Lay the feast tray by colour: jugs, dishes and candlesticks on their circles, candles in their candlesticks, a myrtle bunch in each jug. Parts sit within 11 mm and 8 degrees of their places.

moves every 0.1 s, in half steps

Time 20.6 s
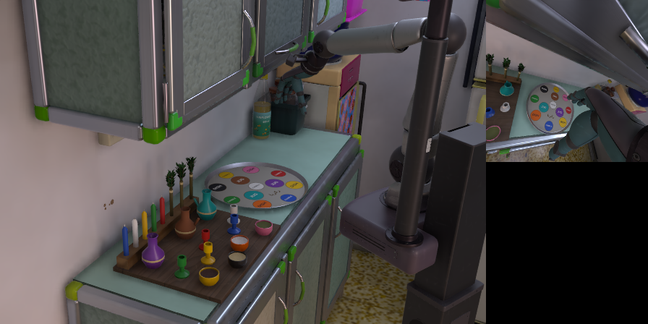C524 R537651685500600500440500580096t515488623i521606624m504606625r487607622l472604602e616577604

R503500500
hold
Ri501500500r500489501l500498501
Ri502500500m501500500r500458494l502476507
Rm502500500r502436467l506446496
Rm502500500r503448447l507438468
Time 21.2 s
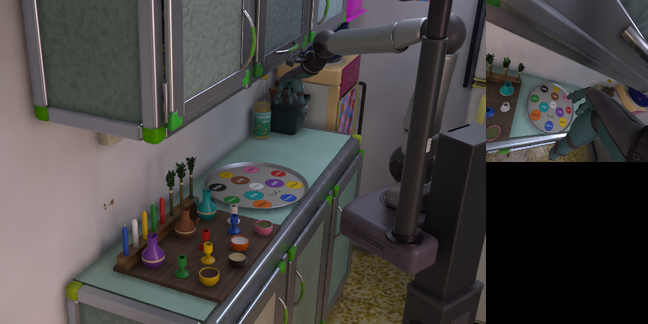C524 R537651685500600500440500580096t515488623i522605624m504606625r487579621l473591608e616577604

Ri501500500r502476454l504461454
Rr501496475l502487462
Rr500500493l500501484
Rl501500495
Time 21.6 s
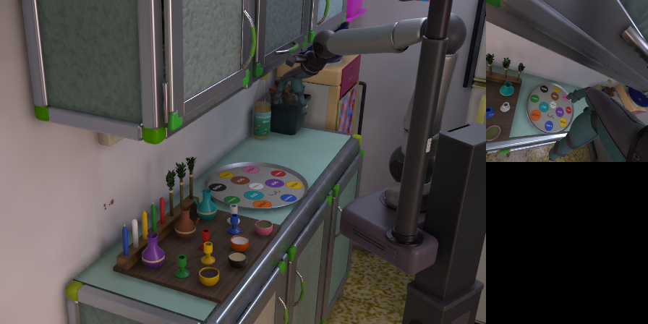C524 R537651685500600500440500580096t515488623i524605624m506606625r490540568l478539562e616577604

R503500500r500500498
R503508500l500500498e500510500
R503520500e500522500
R503534500l500500499e500536500
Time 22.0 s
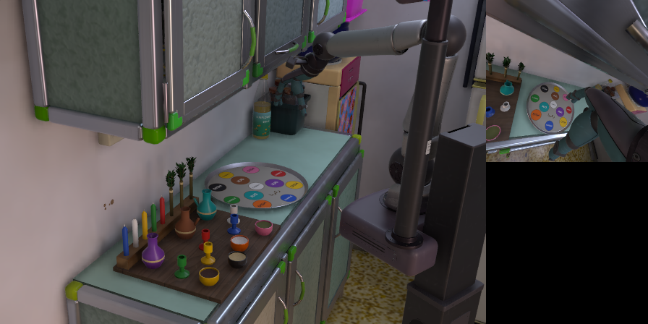C524 R537653685500600500440500580096t515488623i524605624m506606625r490540566l478539560e616579604

R502546501e500546500
R502556501e499552502
R502566501e498554503
R503562500e499554502
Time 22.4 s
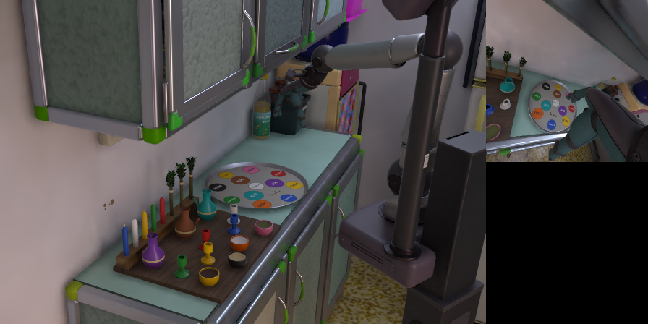C524 R537662685500600500440500580096t515488623i524605624m506606625r490540566l478539560e616587604

R503558500e500554500
R503552500e501554498
R501552498e500554500
R501550498e500554500
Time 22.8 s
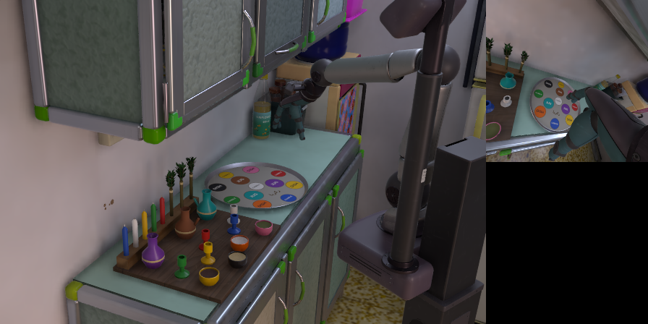C524 R537673685500600500440500580096t515488623i524605624m506606625r490540566l478539560e616596604

R503552500e500554500
R503552500e500554500
R503552500e500554500
R502552501e500554500
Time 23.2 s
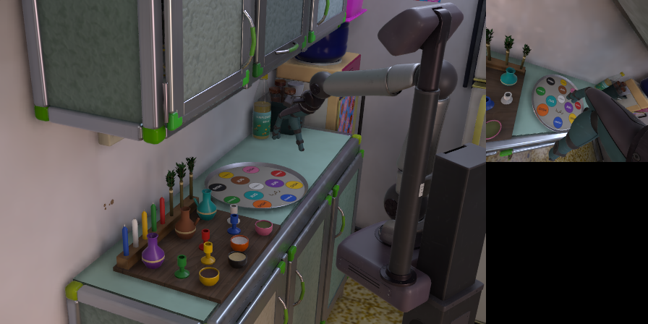C524 R537681685500600500440500580096t515488623i524605624m506606625r490540566l478539560e616605604

R502554501e500554500
R502554501e500554500
R503554500e500554500
R503552500e500554500
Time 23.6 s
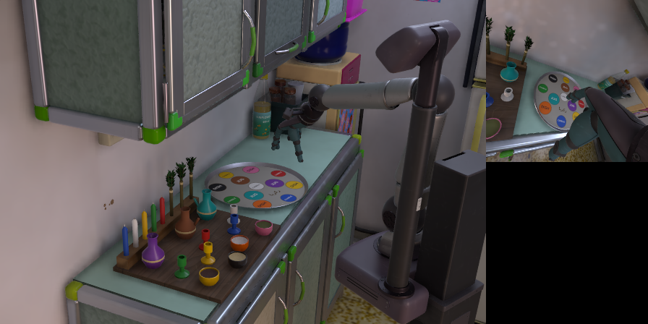C524 R537690685500600500440500580096t515488623i524605624m506606625r490540566l478539560e616614604

R503550500e501554498
R501552498e500554500
R501550498e500554500
R503552500e500554500
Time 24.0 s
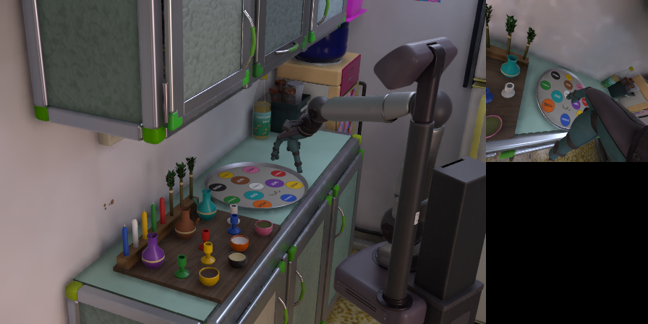C524 R537700685500600500440500580096t515488623i524605624m506606625r490540566l478539560e616623604

R503550500e500554500
R502546501e501554498
R502536501e502550497
R502524501e501536498
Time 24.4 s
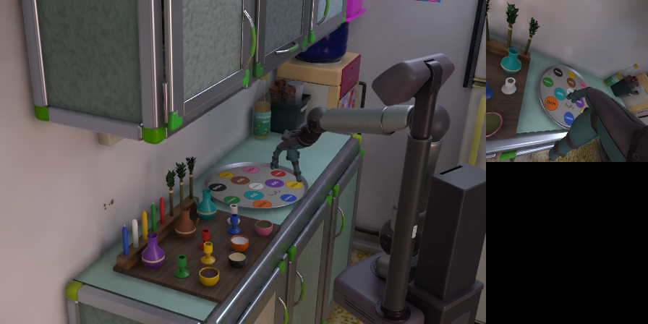C524 R537707685500600500440500580096t515488623i524605624m506606625r490540566l478539560e616632604

R503512500
hold
hold
hold
B506499500
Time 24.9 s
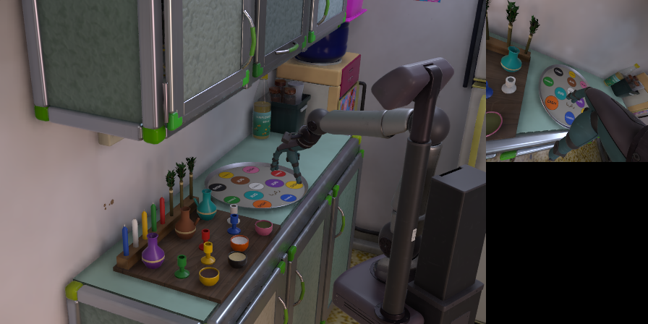C524 R537708685500600500440500580096t515488623i524605624m506606625r490540566l478539560e616634604

B518496500
B530493500
B533492500
B524494500
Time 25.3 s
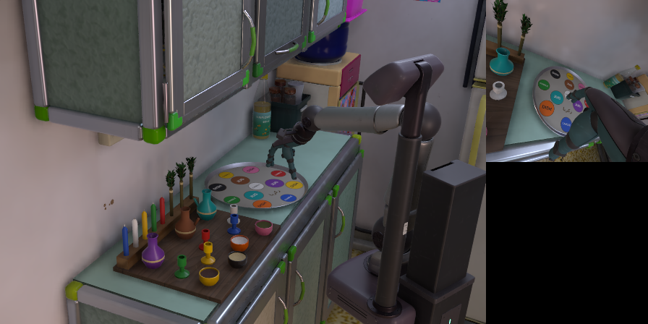C524 R534708692500600500440500580096t515488623i524605624m506606625r490540566l478539560e612634613

hold
hold
hold
hold
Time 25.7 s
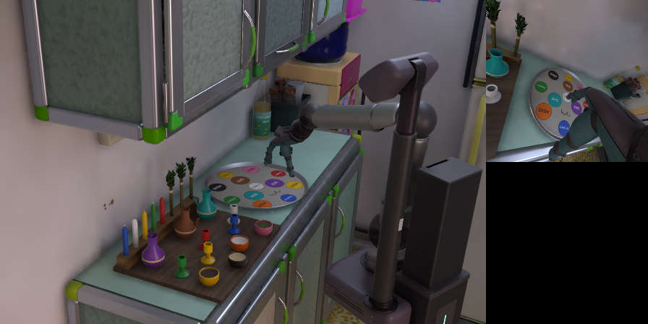C524 R532708696500600500440500580096t515488623i524605624m506606625r490540566l478539560e612634615

hold
hold
hold
hold
R497500498t500510501i500486501m500489500
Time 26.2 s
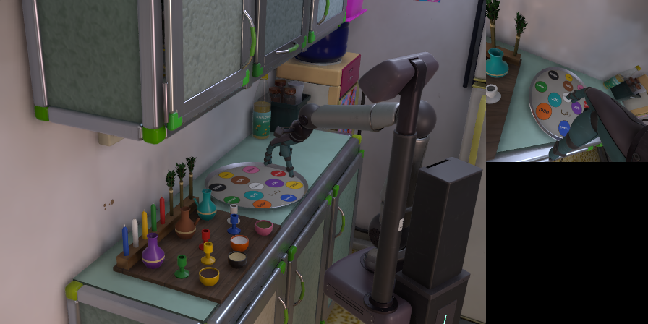C524 R532708697500600500440500580096t515488623i524605624m506606625r490540566l478539560e611634615

R485500493t500512501i500485501m500488500
R462504484500494500500t500513501i500487500m500488500
R432506471500484500500t500512500i500489500m500488500
R405510460500472500500t500513500i500488500m500488500
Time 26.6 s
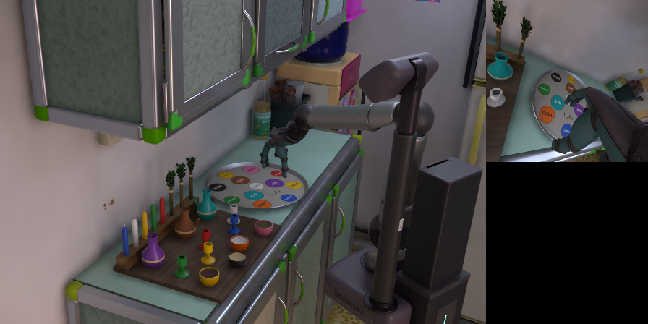C524 R527709694500600500438500578073t515502624i524588625m506592625r490540566l478539560e610634618

R385510452500462500500t500512500i500489500m500488500
R378510452500456500500t500505500i500496500m500495500
R377510454499452502500t500504500i500498500m500495500
R377508456499450502500t500503500m500496500
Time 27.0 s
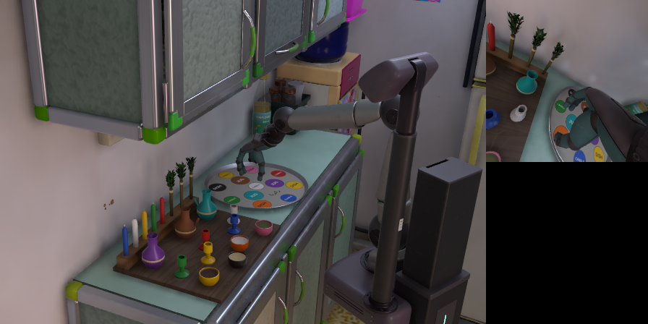C524 R507710687501600500421501561053t515512624i524579625m506581625r490540566l478539560e602634628

R376508458500452503500t500499500m500499500
R379508458500456503500t500506499i500496499m500497499r500501499l501500499
R391510462500462503500t500502500i500499500m500499500r500501500l501500500
R410508466499472502500t500506500i500497500m500496500r500500499l500500499
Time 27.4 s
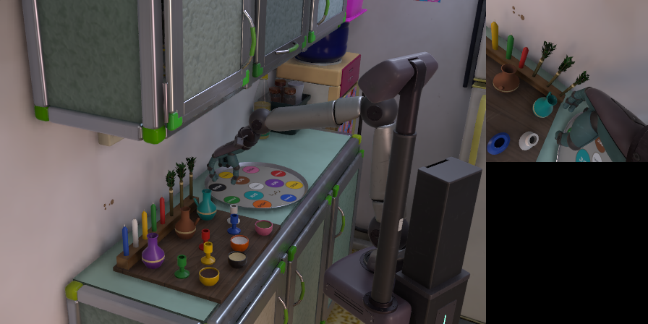C524 R486712680500600500408500538045t515517624i524576625m506578625r490540565l479539559e591637639

R433506476499482502500t500499500i500502500m501500500r500500501l500500501
R455504483
R474504491i500502500
Rm500501500
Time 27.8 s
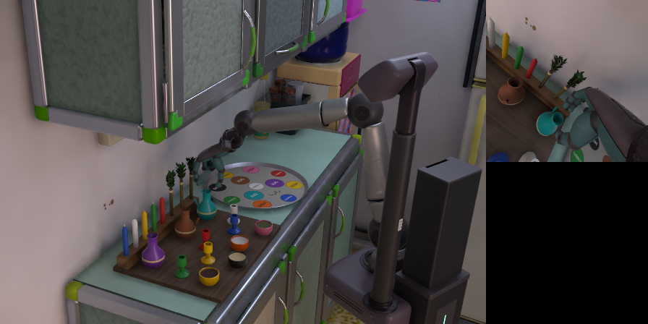C524 R476713677500600500405500531047t515516624i524578625m507578625r490540566l479539560e584639643

hold
hold
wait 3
R503504500
R501512498
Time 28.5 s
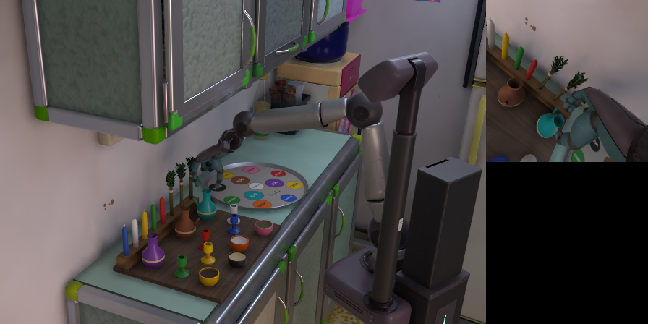C524 R475714677500600500405500531047t515516624i524578625m507578625r490540566l479539560e584640644

R501524498
R501536498
R503540500
R503538500
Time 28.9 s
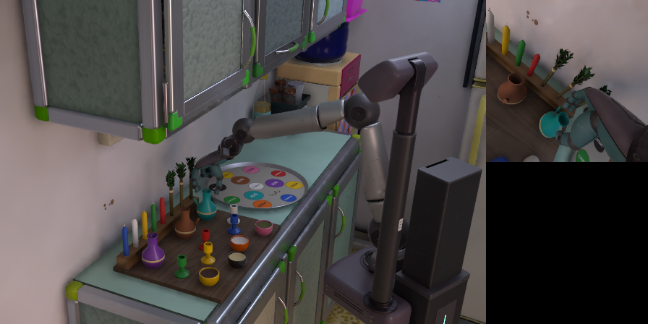C524 R475720676500600500405500531047t515516624i524578625m507578625r490540566l479539560e583640645

R503530500502500501500t500511500i500490500m500490500
R504522498t500512500i500488500m500488500
R504514498t500504500i500495500m500495500
Rt500503500i500495500m500495500
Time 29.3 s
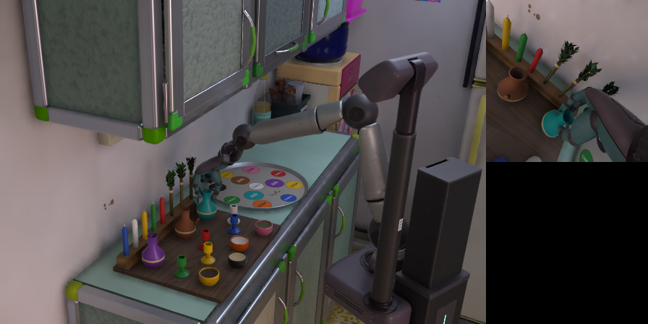C524 R475724676500600500405500531029t515524624i524569625m507569625r490540566l479539560e582641645

Rt500502500i500495500m500495500
Rt500503500i500495500m500495500
Rt500504500i500495500m500495500
Rt500504500i500495500m500495500
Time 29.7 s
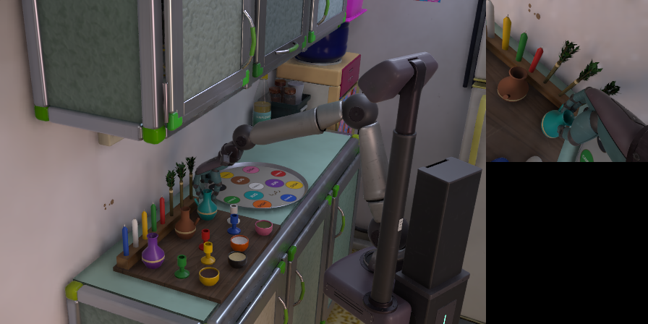C524 R475724676500600500405500531021t515527624i524563626m507563625r490540566l479539560e582641645

Ri500495500m500495500
Rt500501500i500499500m500499500
Rt501507498i499497498m499498498r500500498l500500498
Rt501513496i499495497m499495497r500500497l501500497
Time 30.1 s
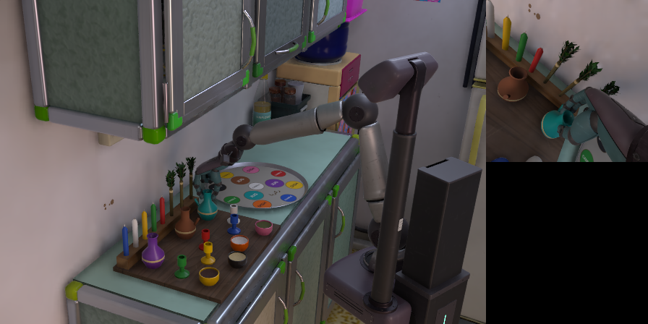C524 R475724676500600500405500531019t515528624i524562625m506562625r490540566l479539559e582641645

Rt501515496i499493498m499494497
Rm500494498r500500497l501501497
Rr500500497
Rl500500498
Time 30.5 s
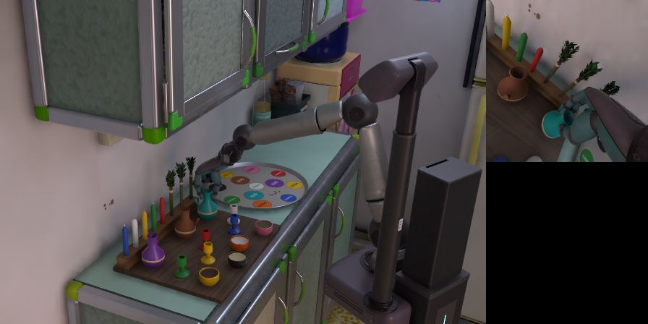C524 R475724676500600500405500531017t515530624i524562626m506561625r490540562l479540556e582641645

Rr500500497l500500498
hold
R503496500r500501497l500501498
R503486500
R504474501r500501498l500501498
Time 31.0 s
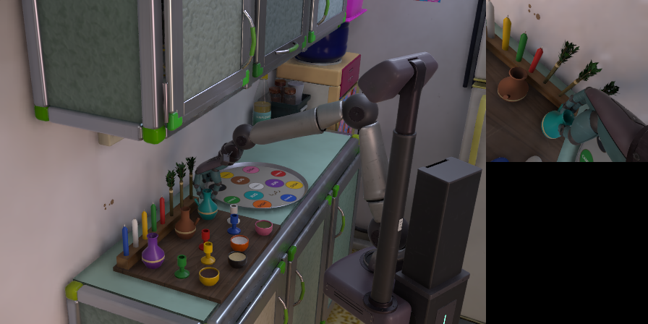C524 R475723676500600500405500531017t515530624i524562626m506561625r490541558l479541553e582641645

R517462508500504500500
R528456516500508500500r500501498l500501498
R536460522500518500500
R536470525500526500500
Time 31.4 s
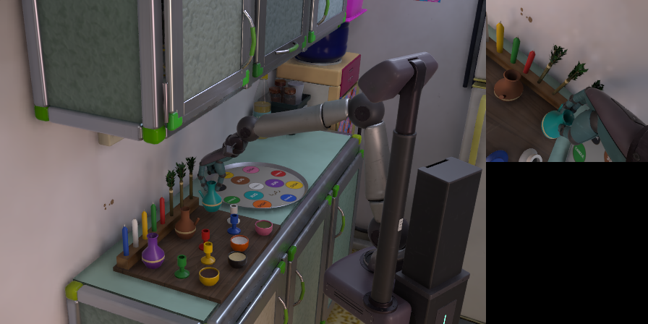C524 R479717679500600500407500537017t515530624i524562626m506561625r490542556l478542551e585639643

R535480527500536500500r499501499
R535486530500540500500
R536492532500546500500
R534494531500548500500
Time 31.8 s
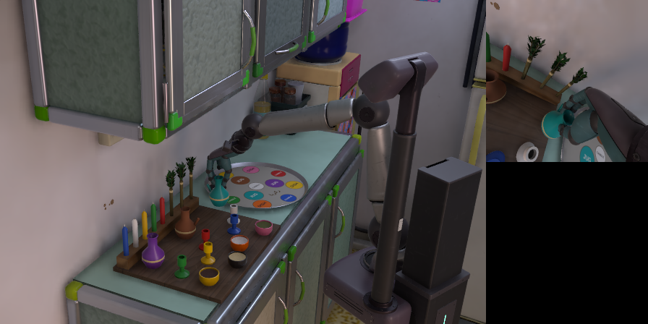C524 R484715683500600500416500555017t515530624i524562626m506561625r490542556l478542551e587637638

R531496532500548500500
R530498530500548500500
R530500530501548498500
R528500529501550498500
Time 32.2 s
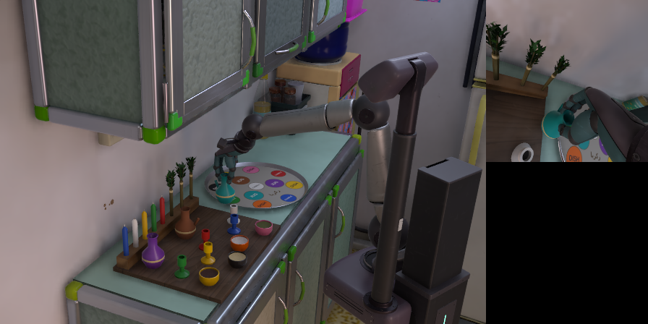C524 R489715689500600500438500578017t515530624i524562626m506561625r490542556l478542551e587637635

R527500531500550500500
R525502529502548501500
R525502529502548501500
R524502528500548500500
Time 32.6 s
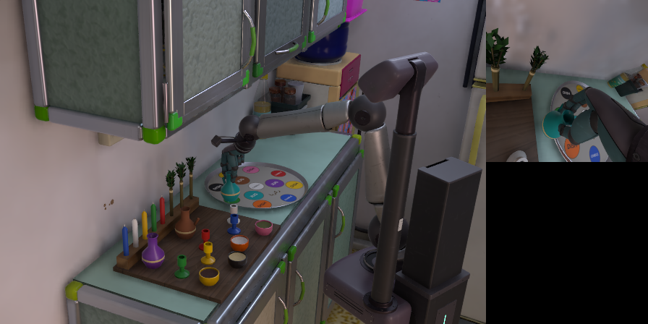C524 R493716694500600500462500593017t515530624i524562626m506561625r490542556l478542551e584638634

R524502528500550500500
R524504528500550500500
R524504528500548500500
R525504529500548500500
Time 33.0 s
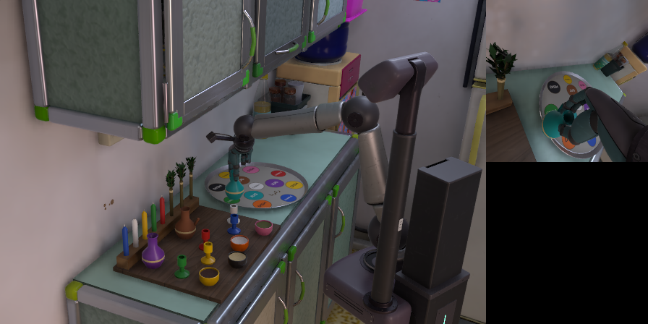C524 R497717699500600500490500599017t515530624i524562626m506561625r490542556l478542551e580639634

R524504531500548500500
R524504531500548500500
R524504531500548500500
R525504529500548500500
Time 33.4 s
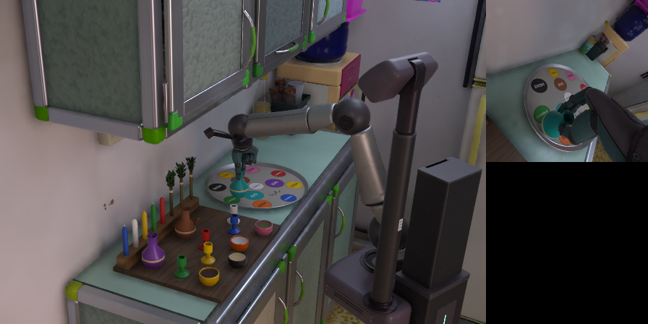C524 R501718704500600500518500598017t515530624i524562626m506561625r490542556l478542551e574641635

R525504529500550500500
R526506532501548498500
R527506533501548498500
R529506535500548500500
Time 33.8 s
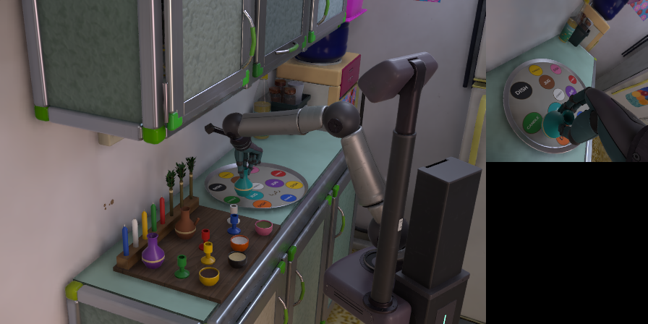C524 R505719710500600500545500589017t515530624i524562626m506561625r490542556l478542551e568644637

R530506536500548500500
R531506539500548500500
R529508537500542500500
R528506536500536500500
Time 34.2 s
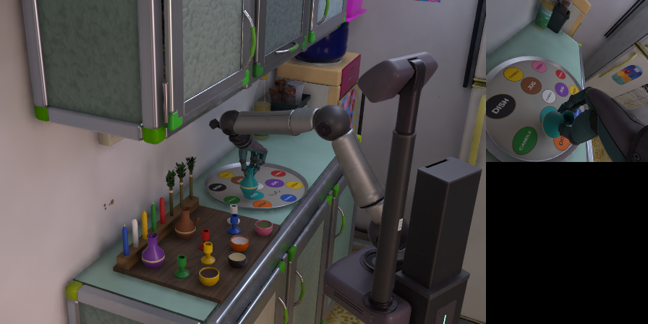C524 R509720716500600500567500574017t515530624i524562626m506561625r490542556l478542551e563648641

R526506532500526500500
R525506529
R517506521
R513506513500502500500
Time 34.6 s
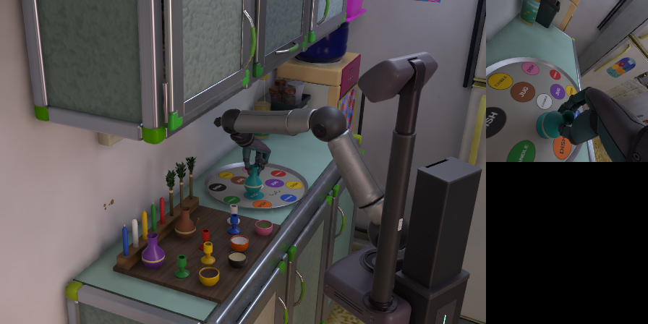C524 R512722720500600500573500568017t515530624i524562626m506561625r490542556l478542551e561650644

hold
hold
hold
hold
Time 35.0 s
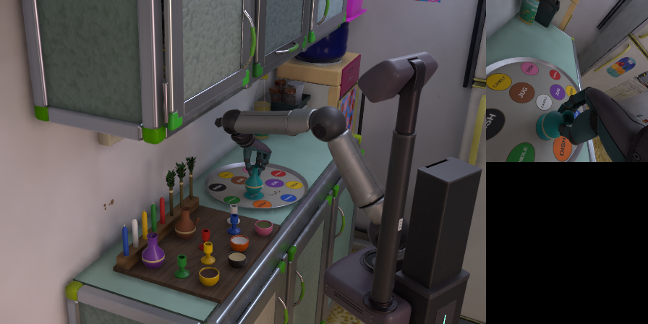C524 R513722721500600500574500568017t515530624i524562626m506561625r490542556l478542551e561650645

hold
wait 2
R503500500501502498500
R502508501504506495500
R500516500505510494500
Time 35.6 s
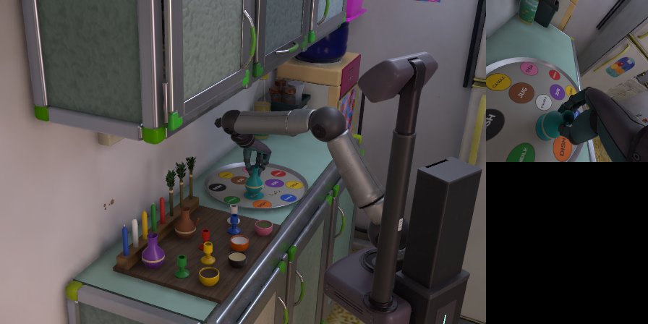C524 R513723721501600501574498567017t515530624i524562626m506561625r490542556l478542551e560651645

R500520500
R501518498t501507499i499496499m500496499
R503510500t500501500i500499500m500499500
R503504500500500500500t500498500i500502500m500502500
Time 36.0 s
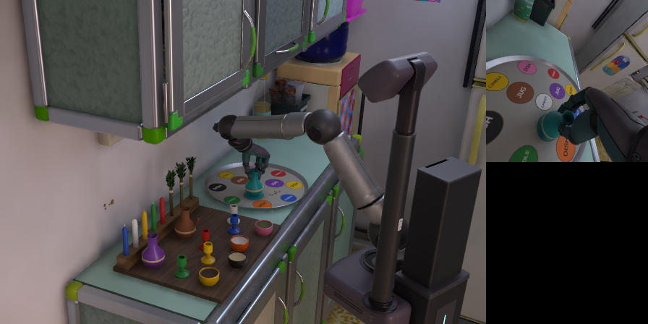C524 R513726721504600502577496564018t515529624i524562626m506562626r490542556l478542551e558652645

Rt500496500i500504500m500504500
R503500500t500491499i500511499m500511499r500499502l500499501
Rt500487500i500515500m500514500r500499504l500499504
Rt500492500i500511500l500499503
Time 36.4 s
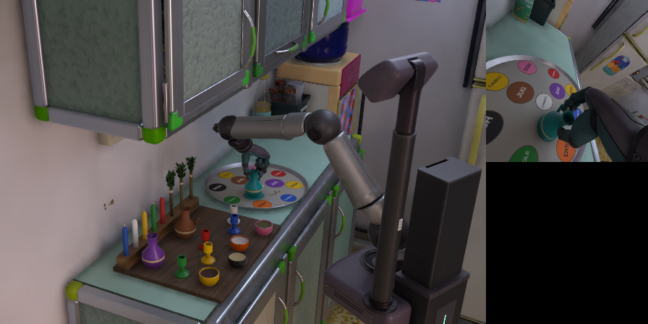C524 R513726721504600502576496564036t514520624i524572625m506571625r490541558l478541552e557653645

Rr500499506l501499505
Rt501500500
R503496500r500499505l500500503
R503486500i499500500r500500502l500500502
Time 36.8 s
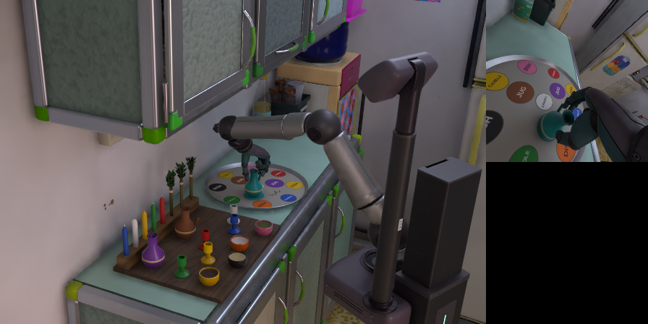C524 R513726721504600502576496564045t515517624i524577626m506577625r490540564l478540557e557653645

R501472498r500500502
R499454494
R494440485r500500501l501500501
R481434465500496500500r500500501
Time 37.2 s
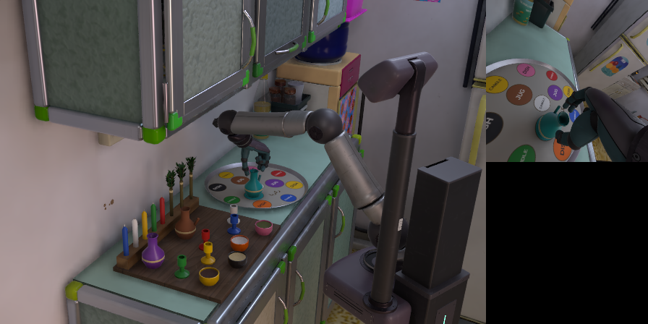C524 R512720720504600502576496564045t515517624i523577626m506577625r490540565l478540558e558652644

R465438443500492500500
R448454417499484502500l500499501
R435468400499478502500t500499500m500501500
R429482388499472502500
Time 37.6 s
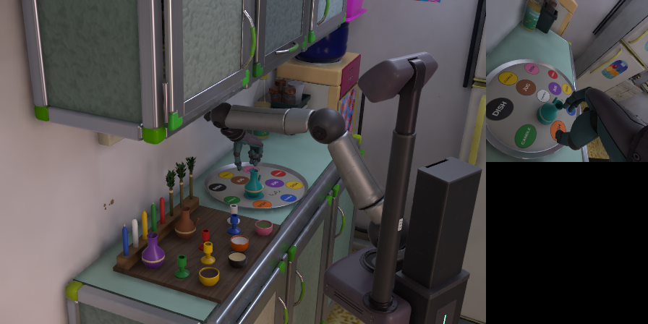C524 R504712709503600502571496570045t515517624i523577626m506577625r490540566l479539560e559650639

R428492384497468500500
R426498383497466500500
R425502384499466502500
R423502383498464503500
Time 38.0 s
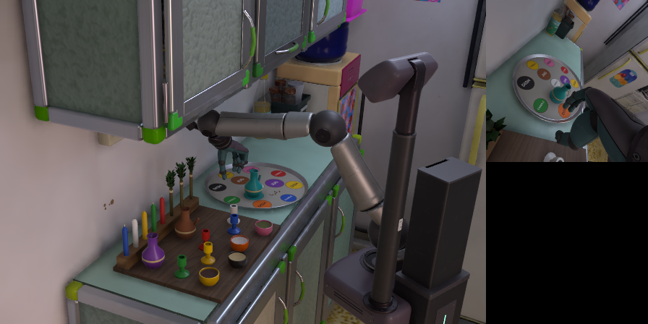C524 R491711689502600502557497582046t515516624i523577626m506578625r490540566l478539560e558649632

R422502385498464503500
R422502385498464503500
R422504385499466502500
R424504386499468502500
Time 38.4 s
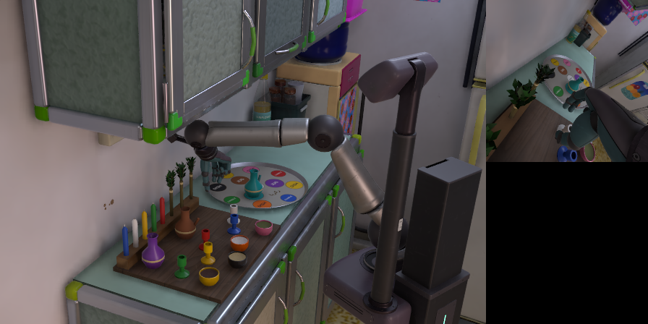C524 R477712670501600501539498592047t515516624i523577626m506578625r490540566l478539560e555650626

R428504390499472502500
R437504401498476503500
R446504416498482503500
R460504437
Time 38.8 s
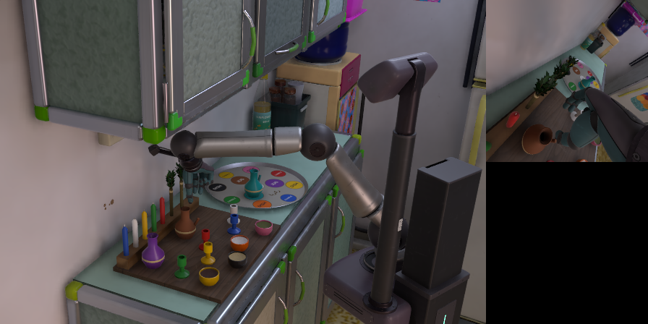C524 R465713653500600501525500597047t515516624i523577626m506578625r490540566l478539560e550655621

R471504455500494500500
R483504472
R492502484
hold
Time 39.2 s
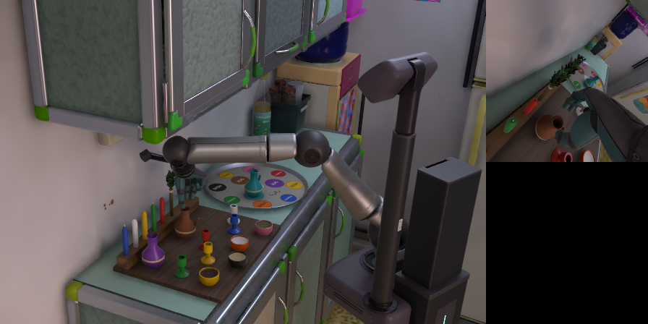C524 R461714647500600501522499597047t515516624i523577626m506578625r490540566l478539560e547658618

R501498496499500502500
hold
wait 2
R503500500
R503508500
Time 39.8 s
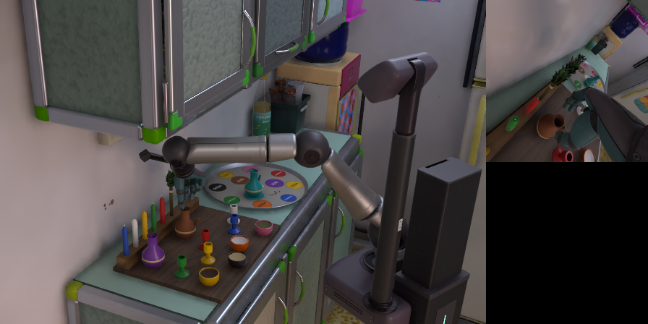C524 R461714646500600500522500597047t515516624i523577626m506578625r490540566l478539560e546658618

R503518500
R503530500
R503538500
R503540500
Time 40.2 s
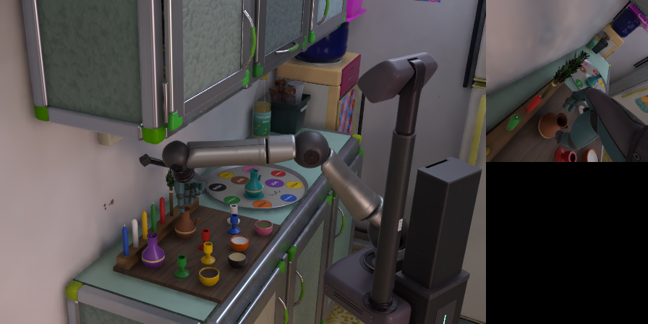C524 R461718646500600500522500597047t515516624i523577626m506578625r490540566l478539560e546658618

R503536500t500505500i500495500m500495500
R503526500500502500500t500512500i500488500m500488500
R503518500t500505500i500494500m500495500
Rt500504500i500494500m500495500
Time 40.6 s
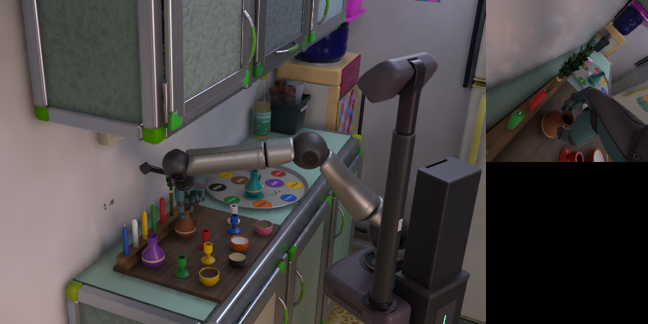C524 R461723646500600500523500597030t515524624i523569626m506570626r490540566l478539560e545659618

R503502500500500500500t500503500i500494500m500495500
Rt500503500
Rt500504500i500493500m500494500
Rt500504500i500493499m500494499
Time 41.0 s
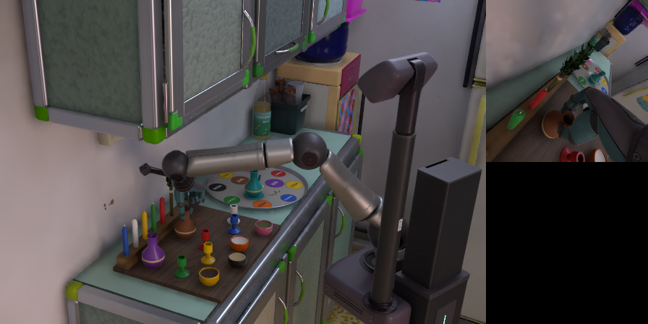C524 R461724646500600500523500597023t515526624i523564626m506565626r490540566l478539560e545659618

Rt500504500i500495500m500494500
Rt500499500i500499499m500495500
Rt500502500i500497499m500499500
Rt501508498i499495498m500498498r500500499l501500499
